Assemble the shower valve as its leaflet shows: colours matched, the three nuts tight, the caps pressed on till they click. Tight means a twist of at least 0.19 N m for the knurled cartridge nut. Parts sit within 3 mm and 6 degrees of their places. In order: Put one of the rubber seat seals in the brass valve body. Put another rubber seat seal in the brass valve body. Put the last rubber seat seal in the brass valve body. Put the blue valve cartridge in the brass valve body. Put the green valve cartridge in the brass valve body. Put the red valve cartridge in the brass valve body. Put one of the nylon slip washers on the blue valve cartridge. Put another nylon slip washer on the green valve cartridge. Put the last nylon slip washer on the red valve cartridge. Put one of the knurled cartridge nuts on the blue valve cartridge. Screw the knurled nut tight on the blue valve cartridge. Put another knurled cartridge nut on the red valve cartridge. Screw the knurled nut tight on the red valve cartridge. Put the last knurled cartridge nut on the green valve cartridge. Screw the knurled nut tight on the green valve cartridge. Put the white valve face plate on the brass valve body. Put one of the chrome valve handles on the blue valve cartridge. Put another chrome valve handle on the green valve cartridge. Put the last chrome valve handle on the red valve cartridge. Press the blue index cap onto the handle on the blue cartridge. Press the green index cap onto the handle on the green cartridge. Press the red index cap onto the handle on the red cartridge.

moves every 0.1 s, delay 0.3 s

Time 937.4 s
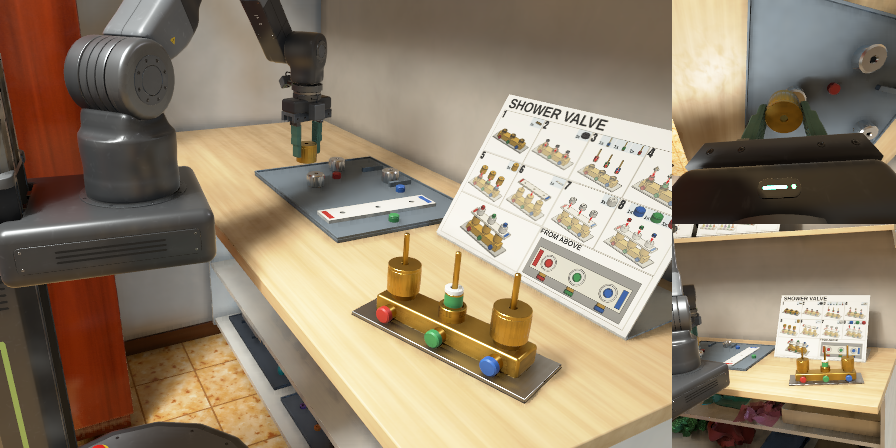C523 R484593572500600500574500568047e450454538

R521491448500502500500
R522491448500502500500
R522491449
R521491449499501499500
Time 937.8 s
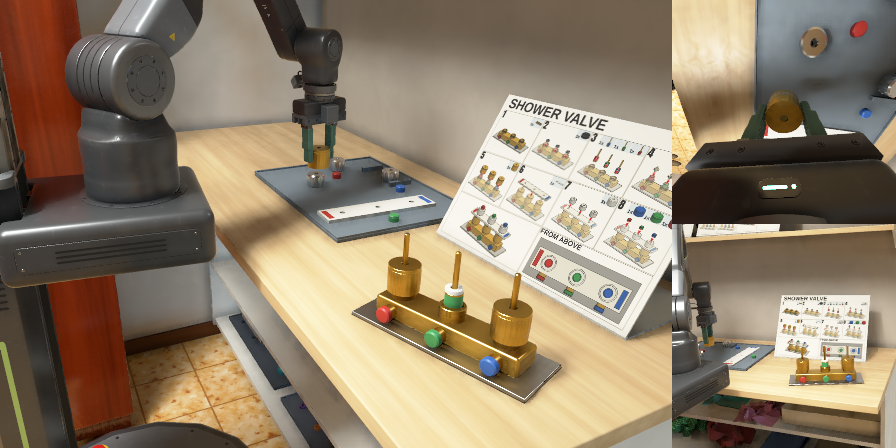C523 R492590552500600500576500565047e456449526

R521491448499501499500
R522491449
R523491449
R522491449
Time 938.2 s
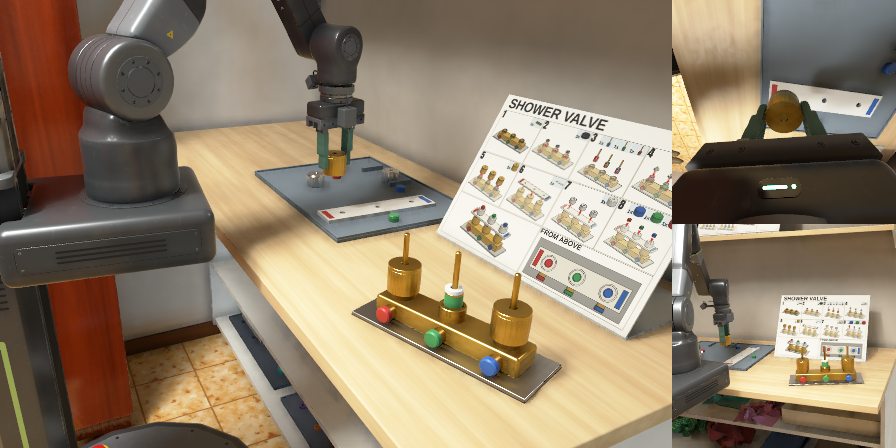C523 R502586527500600500577500563047e462445513

R522491449
R522491449
R522491449
R522491449
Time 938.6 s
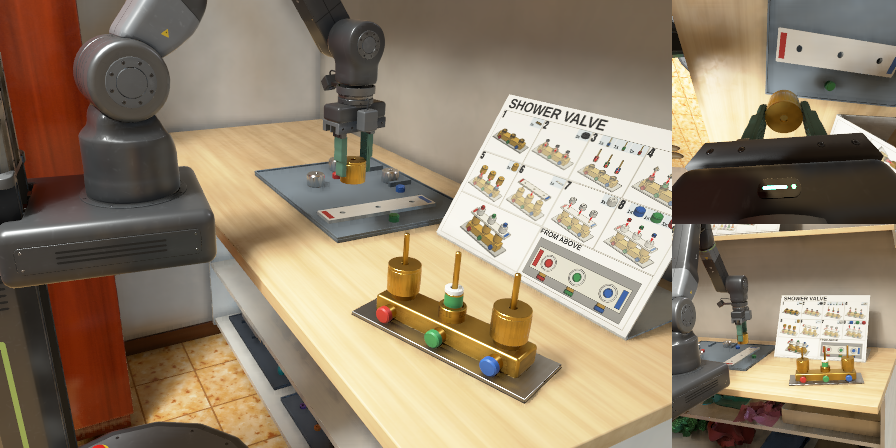C523 R510583508500600500578500563047e467442499

R522491449500499500500
R522492449500498500500
R522492449499498500500
R522492449499498499500
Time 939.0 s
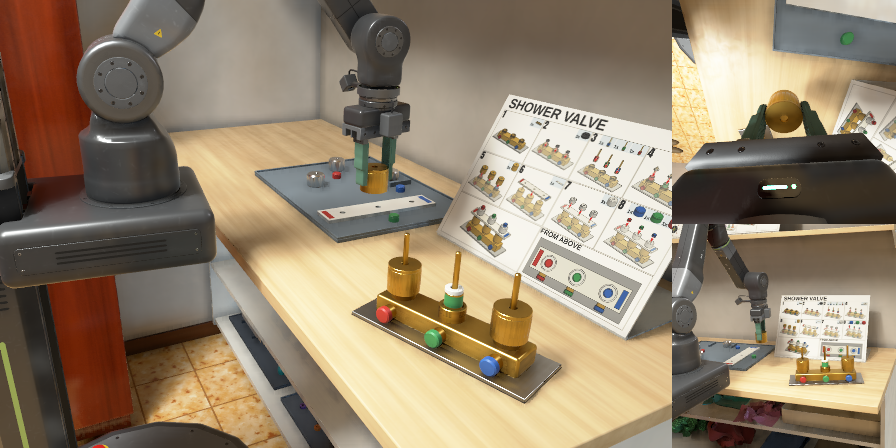C523 R518579485500600500577500563047e471442487

R522492449499498499500
R522492449499497500500
R521492449499497500500
R520493448500497500500
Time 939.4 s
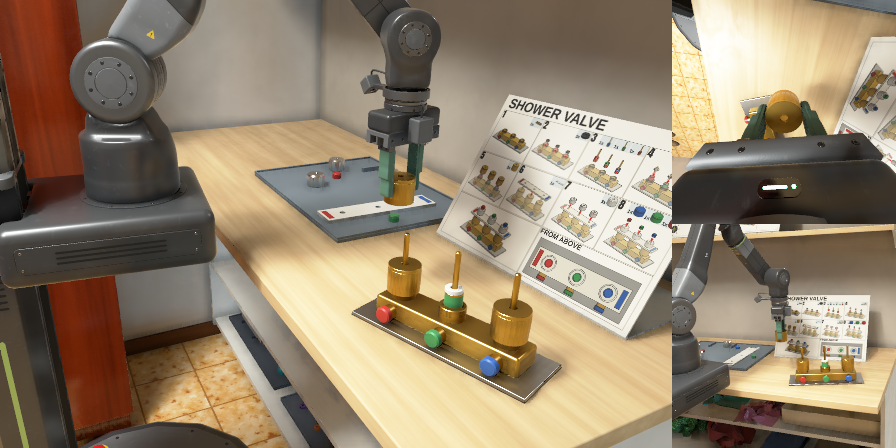C523 R527576463500600501576499565047e475443475

R519494448500496500500
R518496450499495500500
R514498458499496499500
R509500469499497499500
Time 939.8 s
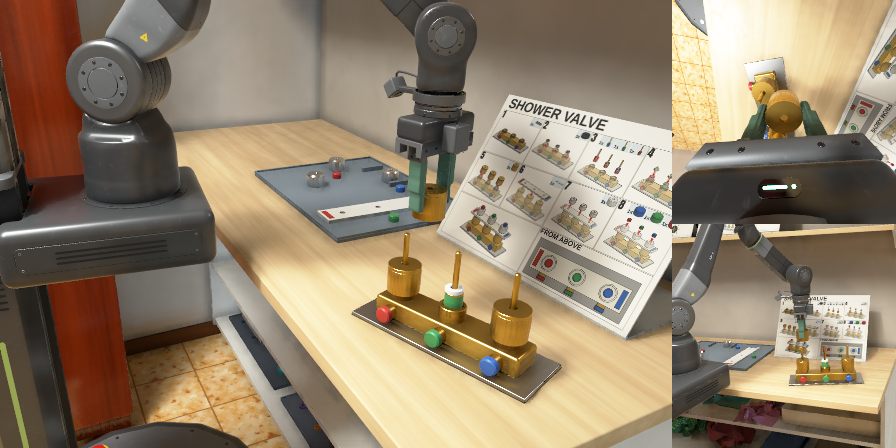C523 R536574440500600501573500569047e479447463

R504499484
R501499496500499500500
hold
hold
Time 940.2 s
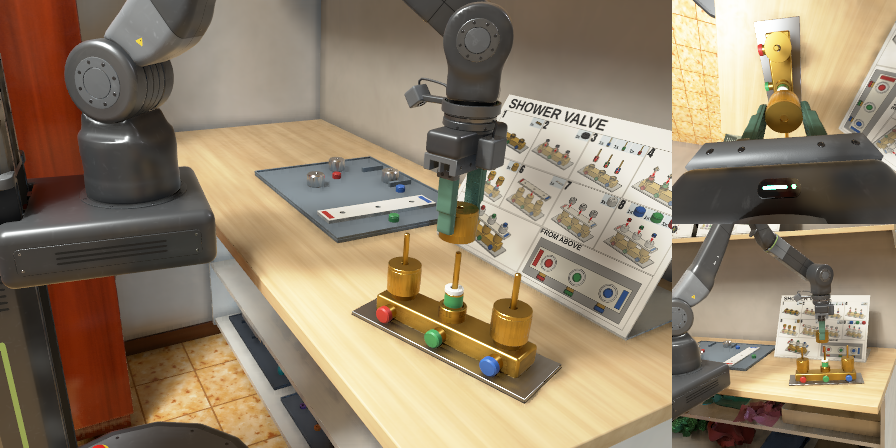C523 R541574424500600500569500573047e483450456

hold
hold
R498498501
R498498502
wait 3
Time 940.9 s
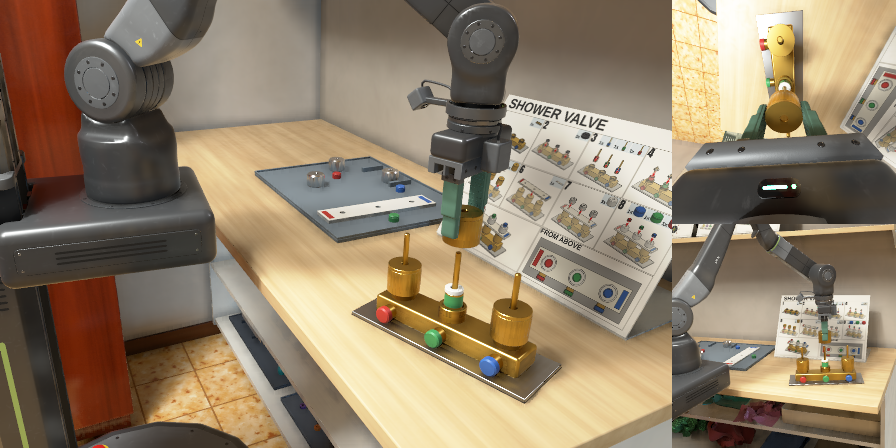C523 R541573424500600500568500573047e483450456

R498512501
R498524502
R499529502
R499526501
R498522501
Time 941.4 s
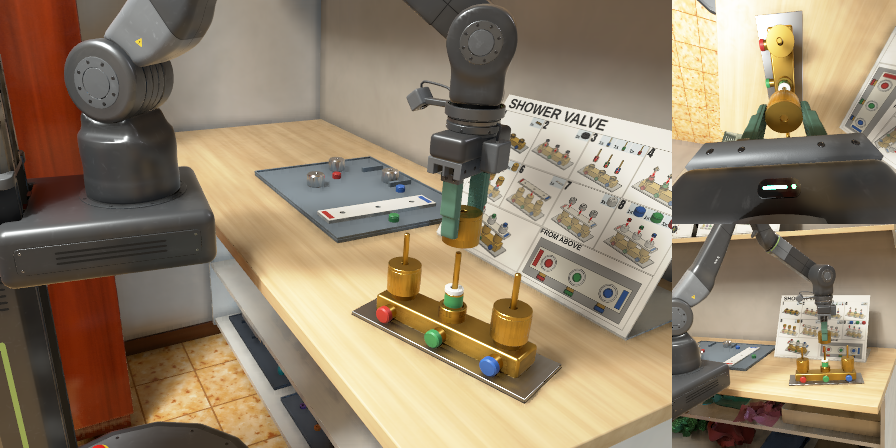C523 R541577424500600500568500573047e486453456

R498519501
R498521501
R499524500
R499520500
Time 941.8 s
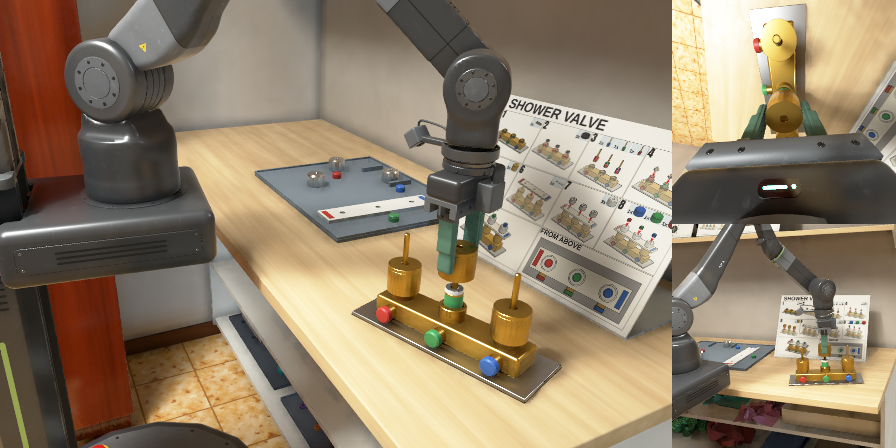C523 R541589424500600500568500573047e491458454

R499513500
R499506500
R498501501
R498501501500500500490
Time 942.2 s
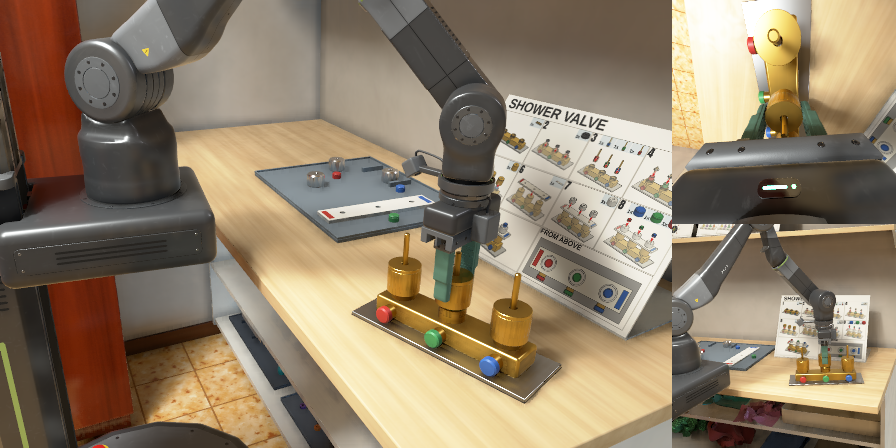C523 R541598424500600500568500573047e496463453

hold
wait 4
R498501501500519500500
R498501501500539500500
R498501501500546500500
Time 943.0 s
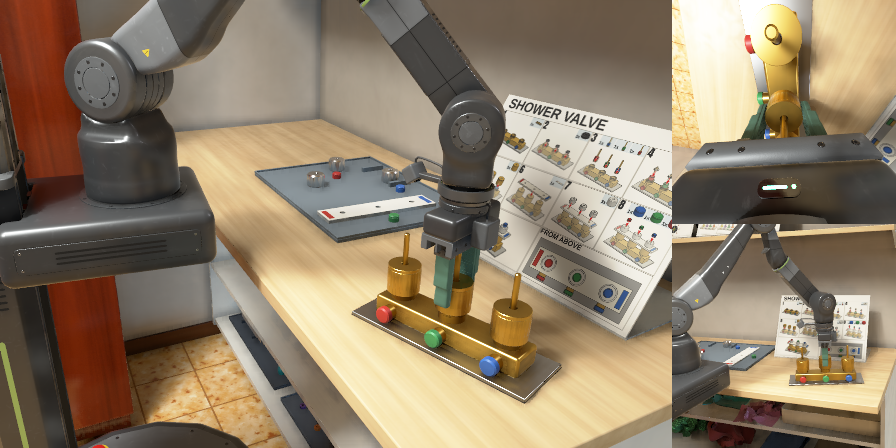C523 R541599424500600500571500571047e497464453

R498501501500547500500
R498501501500547500500
R498501501500547500500
R498501501500547500500
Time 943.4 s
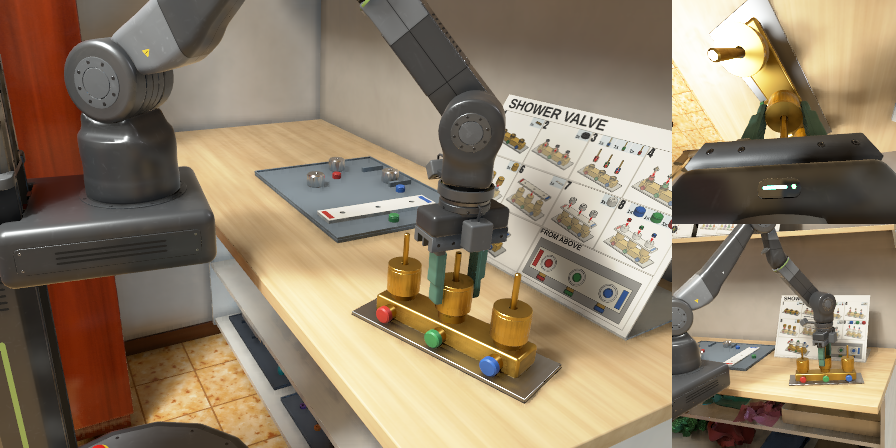C523 R541599424500600500599500511047e497464453

R498501501500548500500
R498501501500548500500
R498501501500547500500
R498501501500547500500
